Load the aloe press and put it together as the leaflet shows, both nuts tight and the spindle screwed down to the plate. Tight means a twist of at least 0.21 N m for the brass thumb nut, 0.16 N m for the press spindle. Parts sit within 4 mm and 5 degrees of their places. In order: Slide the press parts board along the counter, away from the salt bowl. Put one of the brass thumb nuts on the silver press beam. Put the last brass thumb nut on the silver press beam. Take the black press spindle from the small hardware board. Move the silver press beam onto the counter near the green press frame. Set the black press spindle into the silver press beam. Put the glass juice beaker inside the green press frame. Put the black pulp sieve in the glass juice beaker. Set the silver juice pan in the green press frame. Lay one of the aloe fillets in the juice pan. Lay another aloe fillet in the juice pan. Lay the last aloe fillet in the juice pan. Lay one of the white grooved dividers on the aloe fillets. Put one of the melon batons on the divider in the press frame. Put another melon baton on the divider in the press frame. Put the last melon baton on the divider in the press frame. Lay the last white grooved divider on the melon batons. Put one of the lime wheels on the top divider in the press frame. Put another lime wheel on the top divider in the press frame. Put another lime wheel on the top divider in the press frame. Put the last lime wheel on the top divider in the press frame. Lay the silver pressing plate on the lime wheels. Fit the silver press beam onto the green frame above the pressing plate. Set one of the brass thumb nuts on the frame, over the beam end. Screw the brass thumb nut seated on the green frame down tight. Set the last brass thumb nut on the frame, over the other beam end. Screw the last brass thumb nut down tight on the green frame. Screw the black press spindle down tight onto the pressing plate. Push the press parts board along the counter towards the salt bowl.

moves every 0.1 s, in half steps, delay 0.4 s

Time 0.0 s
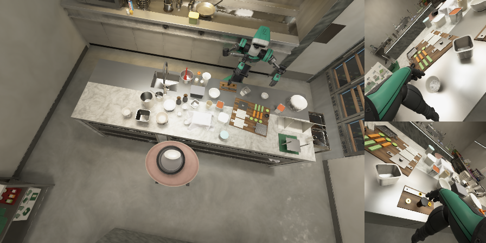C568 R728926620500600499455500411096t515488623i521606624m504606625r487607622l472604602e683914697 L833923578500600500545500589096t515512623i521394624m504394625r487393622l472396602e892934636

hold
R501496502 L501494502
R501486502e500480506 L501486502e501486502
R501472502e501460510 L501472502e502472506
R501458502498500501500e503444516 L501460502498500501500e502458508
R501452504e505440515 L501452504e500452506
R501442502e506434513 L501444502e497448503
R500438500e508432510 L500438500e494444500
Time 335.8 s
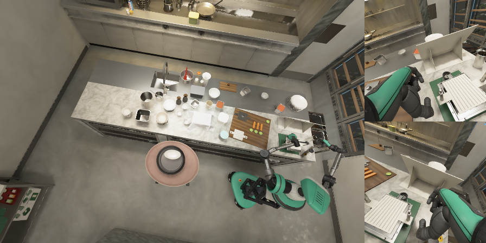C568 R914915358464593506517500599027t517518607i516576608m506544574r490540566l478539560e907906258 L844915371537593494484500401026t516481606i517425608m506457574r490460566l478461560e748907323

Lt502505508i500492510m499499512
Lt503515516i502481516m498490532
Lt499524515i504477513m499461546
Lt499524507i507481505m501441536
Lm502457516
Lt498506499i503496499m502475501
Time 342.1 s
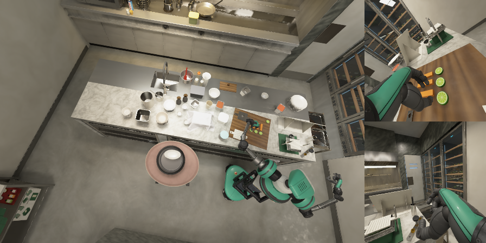C568 R912901272486554583576453544027t517518607i516576608m506544574r490540566l478539560e846941181 L757949419519598500402519501029t515475624i524431625m506431625r490460566l479461560e688902351

B492532443
B495524457
B497514475
hold
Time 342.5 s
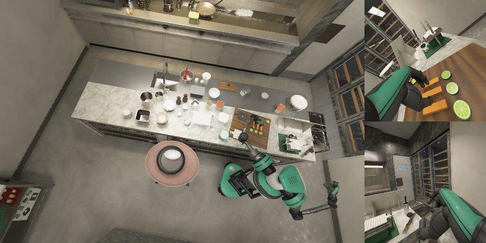C568 R896900252504555584583452528027t517518607i516576608m506544574r490540566l478539560e818941176 L775950428519598496404519521029t515475624i524431625m506431625r490460566l479461560e695902372

hold
L504496494
hold
hold
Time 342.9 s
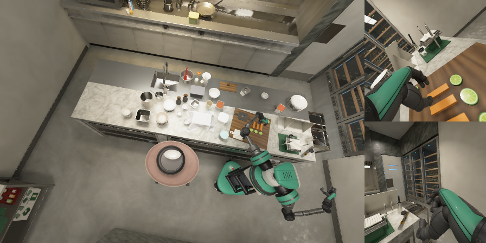C568 R887900242514555583586452517027t517518607i516576608m506544574r490540566l478539560e800942175 L788950431518598493407519532029t515475624i524431625m506431625r490460566l479461560e702902386

hold
hold
hold
hold
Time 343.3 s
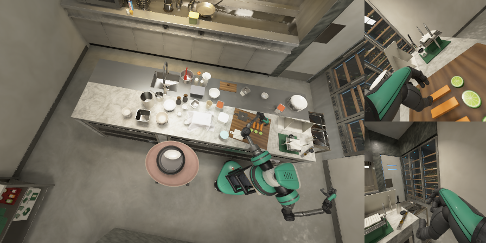C568 R887900240514554583586452516027t517518607i516576608m506544574r490540566l478539560e799942175 L790949430518598494407519533029t515475624i524431625m506431625r490460566l479461560e702902386

E507500
E529500
E561500
E597500
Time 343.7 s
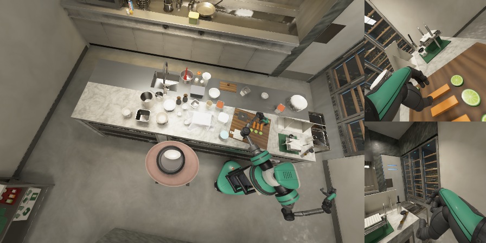C568 R887900241514555582586452517027t517518607i516576608m506544574r490540566l478539560e799941175 L790950431518598493407519533029t515475624i524431625m506431625r490460566l479461560e702902386

E626500
E643500
E645500
E633500
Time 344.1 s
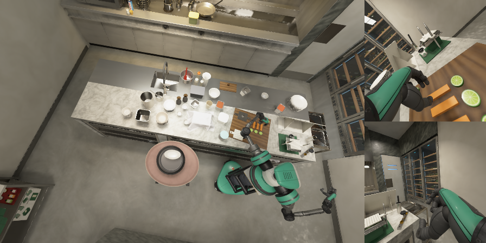C568 R887900241514555583586452517027t517518607i516576608m506544574r490540566l478539560e800941175 L790950431518598494407519533029t515475624i524431625m506431625r490460566l479461560e702902386

E606500
E569500
hold
hold
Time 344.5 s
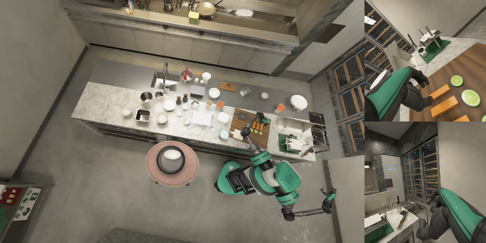C568 R887900241514555583586452517027t517518607i516576608m506544574r490540566l478539560e800941175 L790949430518598494407519533029t515475624i524431625m506431625r490460566l479461560e702902386

hold
hold
hold
hold
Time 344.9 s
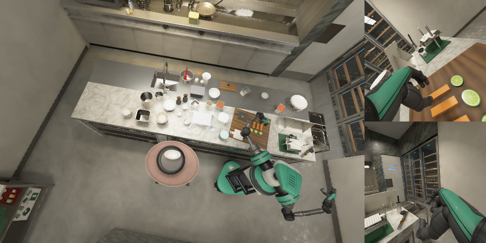C568 R887900241514555583586452517027t517518607i516576608m506544574r490540566l478539560e800941175 L790950431518598494407519533029t515475624i524431625m506431625r490460566l479461560e702902386

L490514506
L479530512500498500500
L475552513
L478562511
L487560505
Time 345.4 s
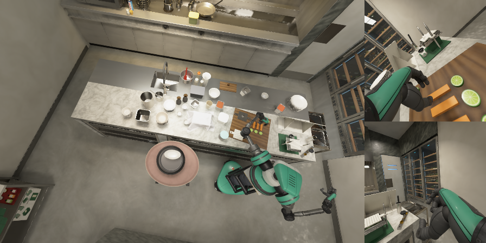C568 R887900241514555583586452517027t517518607i516576608m506544574r490540566l478539560e800941175 L790950431518598494407519533029t515475624i524431625m506431625r490460566l479461560e702902386

L495544503
L500522500
hold
hold
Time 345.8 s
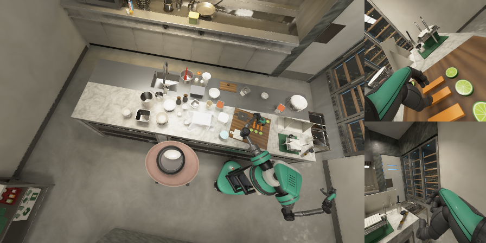C568 R887900241514555583586452517027t517518607i516576608m506544574r490540566l478539560e800941175 L785960433518598494407519532029t515475624i524431625m506431625r490460566l479461560e702905385

L500500500
hold
hold
hold
L500510500
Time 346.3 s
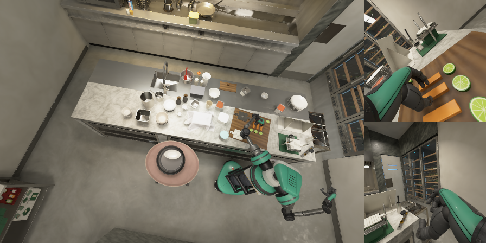C568 R887900241514555583586452517027t517518607i516576608m506544574r490540566l478539560e800941175 L785964433518598494407519532029t515475624i524431625m506431625r490460566l479461560e703907385

L500520500500502500500
L499528498
L500526500
L500524500
L500520500
L500512500
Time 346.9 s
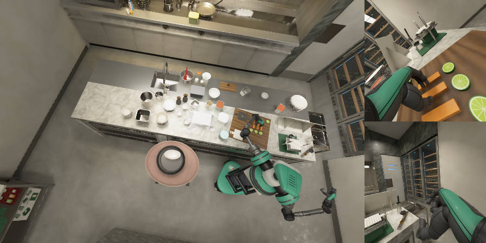C568 R887900241514555583586452517027t517518607i516576608m506544574r490540566l478539560e800941175 L785966433518598494407519532029t515475624i524431625m506431625r490460566l479461560e703909385

hold
hold
Lt500498500i500502500m500503500
Lt500495500i500504500m500505500
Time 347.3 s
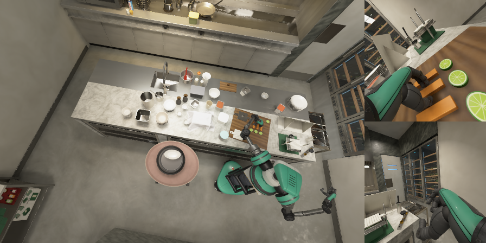C568 R887900241514555583586452517027t517518607i516576608m506544574r490540566l478539560e800941175 L785971433518598494407519533029t515475624i524431625m506431625r490460566l479461560e705911384

Li500504500m500505500
Lt500495500i500505500m500505500
Lt500501500i500502500m500501500
Lt500495499m500502499
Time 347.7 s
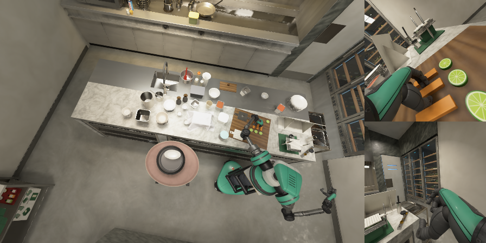C568 R887900241514555583586452517027t517518607i516576608m506544574r490540566l478539560e800941175 L785972433518598494407519533028t515475624i524432625m506432625r490460566l479461560e705911384

Lt501490497i499503499m500504498r500500497l500500498
Lt501486496i499505498m500506497
Lr500500497l500500497
Lt501487497i499506498m500506498r500500497
Ll501500498
Lr500500497l501499498
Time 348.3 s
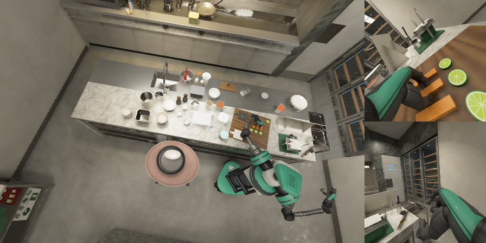C568 R887900241514555583586452517027t517518607i516576608m506544574r490540566l478539560e800942175 L785972433518598494407519533021t515472624i524436625m506436625r490460565l479461559e705912384

hold
Lr500500497l500500498
L502492499
L502472499r499499498l500500498
L505442497
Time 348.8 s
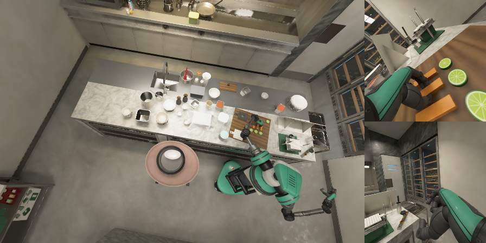C568 R887900241514555583586452517027t517518607i516576608m506544574r490540566l478539560e800941175 L785972433518598494407519533020t516471624i523436625m507436625r491460561l479460555e705912384

L512418493
L526404482i500506499r500499499l500499499
L545402471500498500500
L559404462500496500500
L565408457r500499499l500499499e511482507
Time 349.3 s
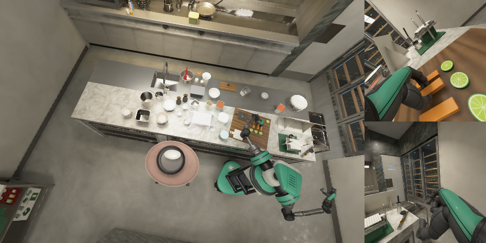C568 R887900241514555582586452517027t517518607i516576608m506544574r490540566l478539560e800942175 L786967433518598494407519533020t516471624i523436625m507436625r490459557l479460552e704909385

L568412455499496498500
L574418451
L579426448499496498500
L584434445
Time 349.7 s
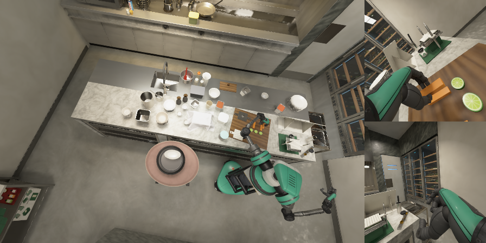C568 R887900241514555583586452517027t517518607i516576608m506544574r490540566l478539560e800941175 L793948428517598494407518532020t516471624i524436625m507436625r490458557l478459551e702903386

L586442442500496500500
L591446438502496499500
L593452437502494499500
L592458436
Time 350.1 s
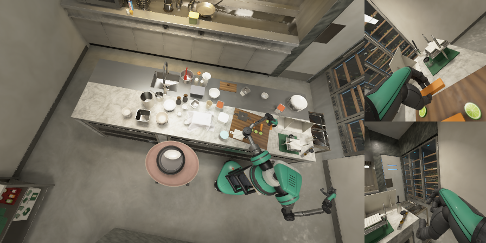C568 R887900241514555582586452517027t517518607i516576608m506544574r490540566l478539560e800942175 L808931418518598494406519530020t516471624i524436625m507436625r490458556l478458551e708903387

L594466435499496498500
L595472434499494498500e578494491
L598478434
L597482435502494499500
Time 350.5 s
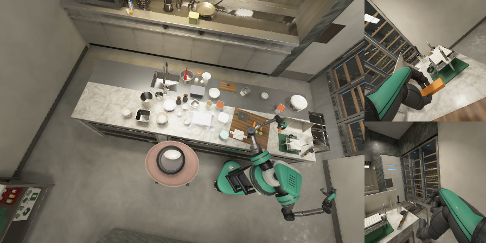C568 R887900241514555582586452517027t517518607i516576608m506544574r490540566l478539560e800942175 L825921406518598495405519527020t516471624i524436625m507436625r490458556l478458551e722906388

L597490433
L597494433502494499500
L599496432
L597496433501494497500
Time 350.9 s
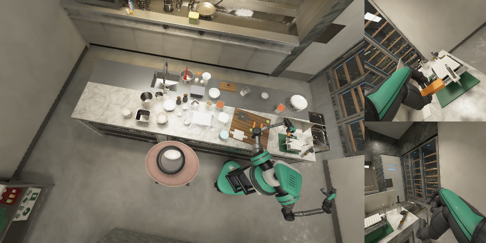C568 R887900241514555582586452517027t517518607i516576608m506544574r490540566l478539560e800941175 L845915393518598495405519523020t516471624i524436625m507436625r490458556l478458551e739905386

L594496435
L586498442501496497500
L572498452502496499500
L551502465502496499500
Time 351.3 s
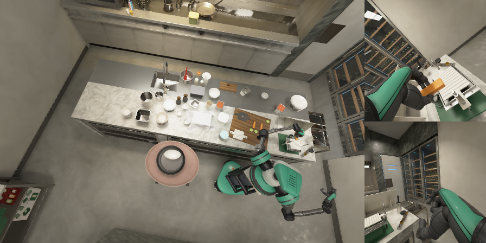C568 R887900241514555582586452517027t517518607i516576608m506544574r490540566l478539560e799941175 L862913382518598495404518521020t516471624i524436625m507436625r490458556l478458551e757903380

L532502479
hold
L503500501
hold
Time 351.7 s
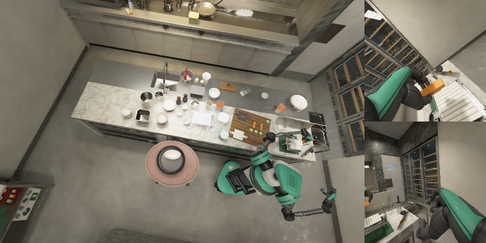C568 R887900241514555582586452517027t517518607i516576608m506544574r490540566l478539560e799941175 L882912368518598496403519518020t516471624i524436625m507436625r490458556l478458551e772899369

hold
hold
B503497500
B510487502
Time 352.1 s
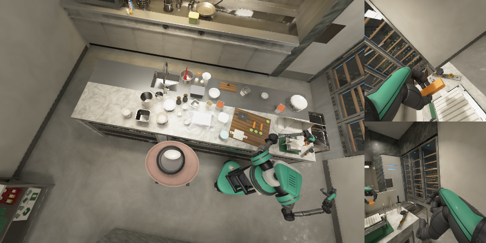C568 R887900241514555583586452517027t517518607i516576608m506544574r490540566l478539560e799941175 L886913365519598497403519517020t516471624i524436625m507436625r490458556l478458551e775898366

L502500499 B519475503
B526466504
B528464504
B523469504
B514481503
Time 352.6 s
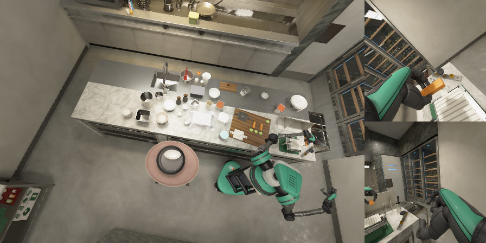C568 R888899241515555582586452517027t517518607i516576608m506544574r490540566l478539560e802941174 L887912365520598496403520517020t516471624i524436625m507436625r490458556l478458551e777898365

hold
hold
hold
hold
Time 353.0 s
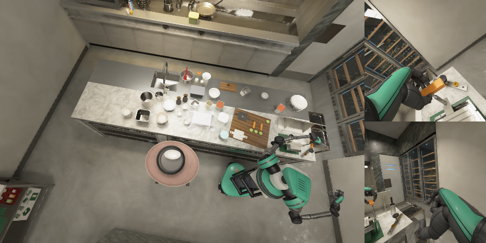C568 R907901234513555583586453518027t517518607i516576608m506544574r490540566l478539560e818941168 L904913358518598497403519516020t516471624i524436625m507436625r490458556l478458551e791898359

hold
hold
hold
hold
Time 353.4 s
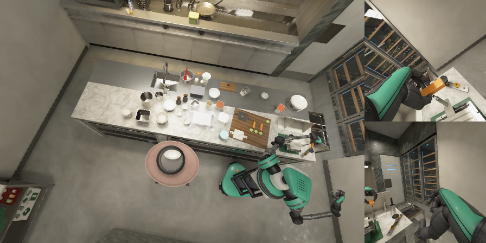C568 R905899235513555583586452518027t517518607i516576608m506544574r490540566l478539560e820941167 L902912360520598497403520515020t516471624i524436625m507436625r490458556l478458551e793898358

hold
hold
L502518499
L500538500
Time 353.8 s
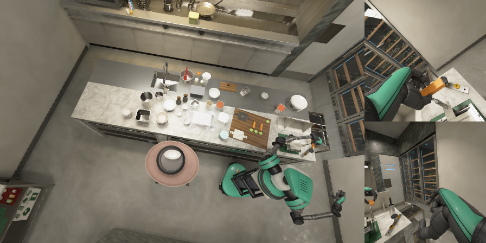C568 R908901234513555583586453518027t517518607i516576608m506544574r490540566l478539560e820941167 L905913358519598497403519516020t516471624i524436625m507436625r490458556l478458551e793898358

L497562502
L497574502
L497584502
L498590504
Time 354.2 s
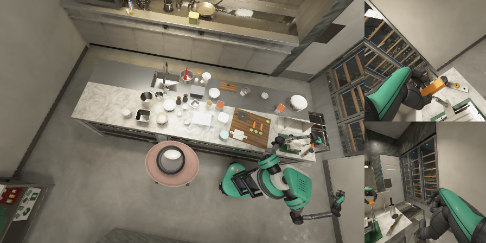C568 R906900235513555583586452518027t517518607i516576608m506544574r490540566l478539560e820941167 L903913359519598497403520516020t516471624i524436625m507436625r490458556l478458551e793898358

L501568502i499503499m500503499r500499500
L501560497t497495498
L503556494
hold
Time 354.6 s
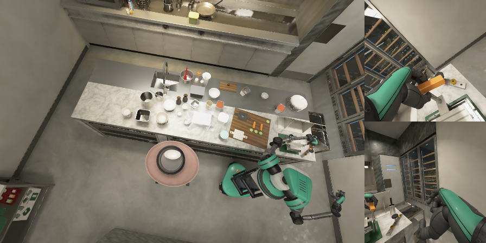C568 R906900234513555583586452518027t517518607i516576608m506544574r490540566l478539560e820941167 L903927359519598497403519516007t517462622i523440624m506441624r490458556l478458551e790906358

Lt497493498i500504499m500501500
L502540480
Lt500493498
Lm500501500
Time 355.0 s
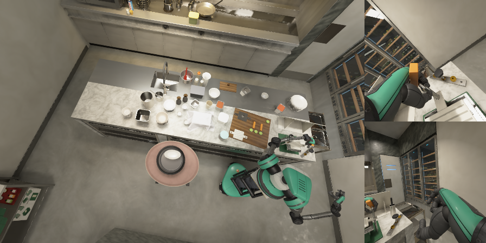C568 R906900235513555583586452518027t517518607i516576608m506544574r490540566l478539560e820941168 L903932361521598496403522514007t520464622i523440624m506443623r490456556l478458551e789908359

L502534476506502506500t501493498i499505499
hold
hold
L501528478m500501500
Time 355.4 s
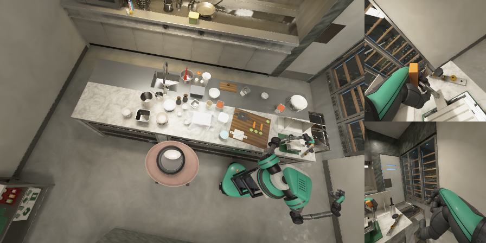C568 R906900235513555583586452518027t517518607i516576608m506544574r490540566l478539560e820941168 L903933362521598495403522514006t515462622i524440625m506444623r490456556l478458551e789909359

L502524480t501495499i499504499
L502520483t501499500i500501500m499500500
L501516486t500501500i500499500m500499500
L501514486t501502500i500499500m500498500
Lt501502500i500498500m501497500
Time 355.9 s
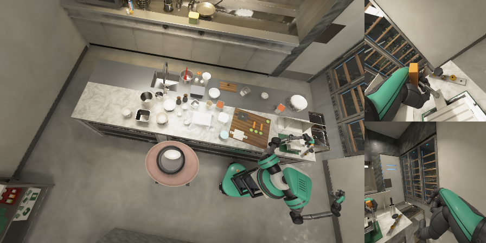C568 R906900235513555583586452518027t517518607i516576608m506544574r490540566l478539560e820941167 L903934362520598495403521514004t514462622i524440625m506445623r490456556l478458551e790909358

Lt501502500m500497500
Lt500502500m500498500
Lt500501500r500499500
hold
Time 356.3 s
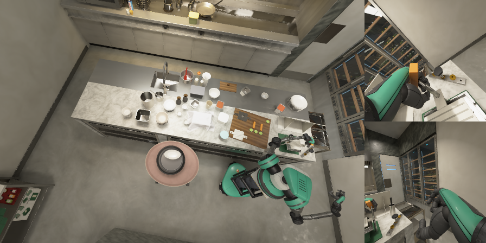C568 R906900235513555583586452518027t517518607i516576608m506544574r490540566l478539560e820941167 L903934362519598495403520514006t514463622i524438625m506445623r490456556l478458551e790908358

hold
L499514487509502499500
L497514488516502500500r500501500
L499512491524502498500
L501512495530502496500
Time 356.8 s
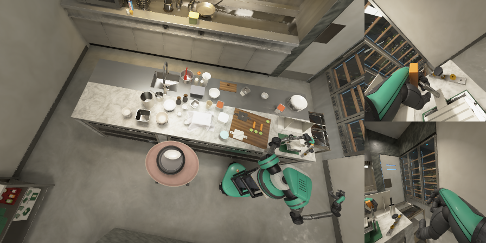C568 R907900235513555583586452518027t517518607i516576608m506544574r490540566l478539560e820941167 L903933362519598496403520514011t515465622i524437625m506442623r490456556l478458551e790908358

L501512497534502494500
L501512497534502494500
L502512499534502494500
L502512499535502496500e489500509
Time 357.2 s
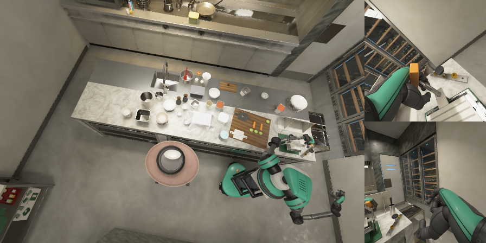C568 R907900235513555583586452518027t517518607i516576608m506544574r490540566l478539560e820941167 L903933363520598501403520515011t515465622i524437625m506442623r490456556l478458551e789909359

L502512499535502496500
L500512500532502495500
L502512499521502497500
L501514497512500500500
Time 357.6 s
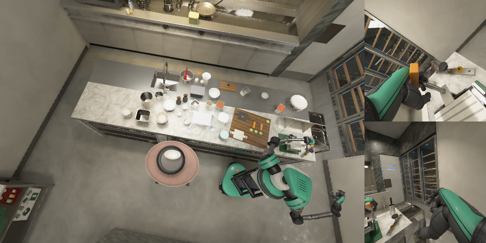C568 R907900234513555583586452518027t517518607i516576608m506544574r490540566l478539560e820941167 L903933365525594523404521520011t515465622i524437625m506442623r491456556l478458551e787909361

hold
Lr499500500
hold
hold
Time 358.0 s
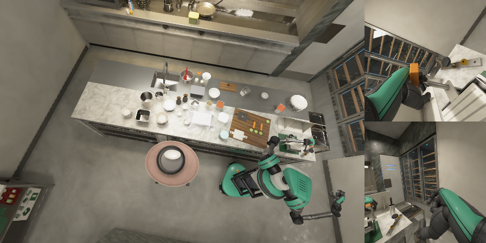C568 R907900234513555583586452518027t517518607i516576608m506544574r490540566l478539560e820941167 L904932367529588538405520524011t515465622i524437625m506442623r491456556l478458551e785909362

L501514497512500500500
L500514500520500498500
L501512502528502496500
L502512503529502495500r500500499
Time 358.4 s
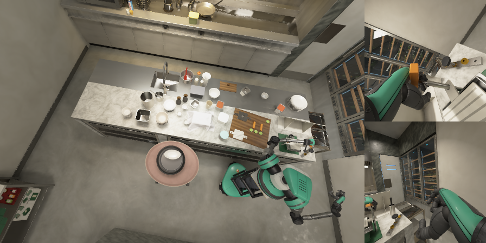C568 R907900234513555583586452518027t517518607i516576608m506544574r490540566l478539560e820941167 L904932367529587540405520524011t515465622i524437625m506442623r490456556l478458551e785909362

L503510505532500495500
L501510506532500495500
L501510506532500495500
L501510506528500496500
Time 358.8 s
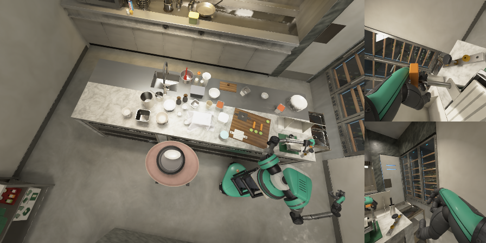C568 R907900234513555583586452518027t517518607i516576608m506544574r490540566l478539560e820941167 L904931368530582548406520526011t515465622i524437625m506442623r490456556l478458551e785909362

L500510504520500498500r500501500
hold
L502514503
hold
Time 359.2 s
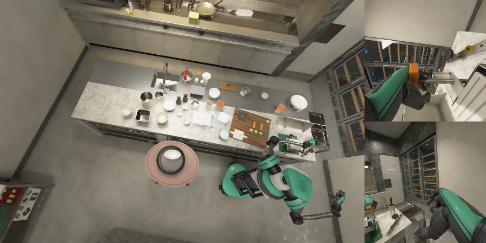C568 R906900234513555583586452518027t517518607i516576608m506544574r490540566l478539560e820941167 L904930369534570563406518530011t515465622i524437625m506442623r490456556l478458550e784910363

hold
L501510502
L501506502
L504506502
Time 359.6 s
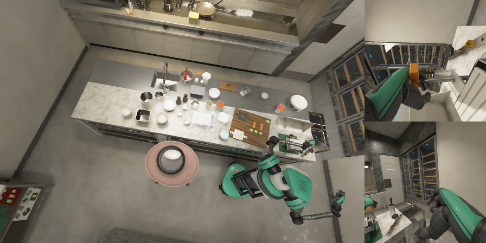C568 R906900234513555583586452518027t517518607i516576608m506544574r490540566l478539560e820941167 L904929370535565568407518531011t515465622i524437625m506442623r490456556l478458550e784911363

L506506506
L508506507r501499500
L508506507
L508506507r500499500
L508506507
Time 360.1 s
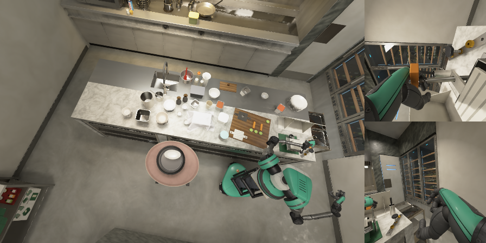C568 R907900234513555583586452518027t517518607i516576608m506544574r490540566l478539560e820942167 L904929370535565568407517531011t515465622i524437625m506442623r490457556l478458550e784910363

hold
hold
hold
hold
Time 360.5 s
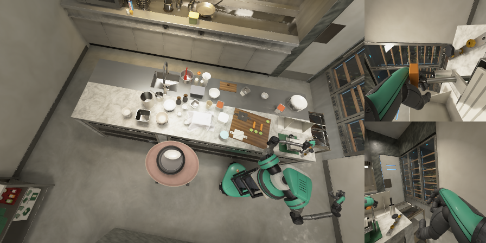C568 R907900234513555583586452518027t517518607i516576608m506544574r490540566l478539560e820941167 L906929370535564568407517532011t515465622i524437625m506442623r491456555l478458550e785910362

hold
L503506505r500501500
L506506506
L507506508
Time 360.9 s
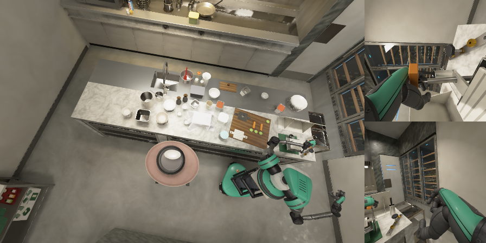C568 R907900234513555583586452518027t517518607i516576608m506544574r490540566l478539560e820941167 L906929371535564568407517532011t515465622i524437625m506442623r491456556l478458550e785910362

L507506508
Lr499500501
hold
hold
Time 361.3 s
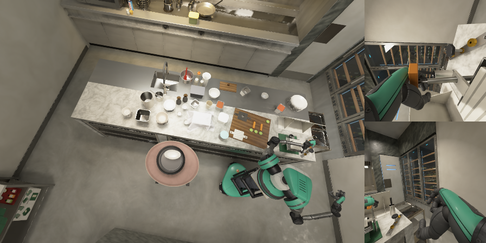C568 R907900234513555583586452518027t517518607i516576608m506544574r490540566l478539560e820941167 L907929371535564568407517531011t515465622i524437625m506442623r491456555l478458550e786910361

hold
Lr501500500
hold
hold
